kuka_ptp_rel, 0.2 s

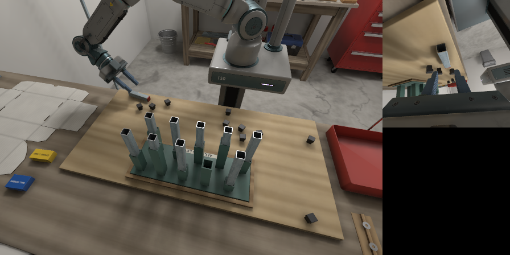R joints 68 62 1 69 -157 -94 -147, 329 -430 75, 12 75 -65, -96 25 12, 36. Torso joints 571. Base. Camera 873 -30 559, -61 -16 -77, -24 97 -1

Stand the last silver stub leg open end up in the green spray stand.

PTP_REL {A1 -0.13, A2 -0.56, A3 -1.06, A4 0.89, A5 -0.25, A6 3.98, A7 -6.56}
